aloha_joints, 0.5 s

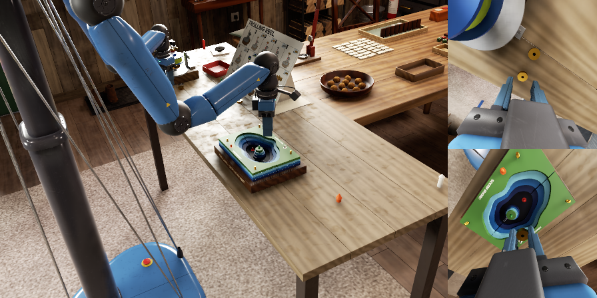R joints -7 15 93 0 -108 -139, 521 -163 121, 0 1 -100, 57 82 0, 25. L joints 44 18 78 0 -96 -23, 413 540 57, 0 0 -100, 37 -93 0, 39. Torso joints 777. Base. Camera -68 -1200 830, 32 78 -54, 90 -43 -8
[0.773, 0.308, 1.360, 0.002, -1.669, -0.393, 0.42, -0.116, 0.265, 1.624, 0.006, -1.890, -2.421, 0.26, 0.777, 0.000, 0.000, 0.000]

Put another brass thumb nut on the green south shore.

[0.775, 0.308, 1.358, 0.002, -1.668, -0.394, 0.42, 0.051, 0.319, 1.525, -0.002, -1.848, -2.796, 0.00, 0.777, 0.000, 0.000, 0.000]
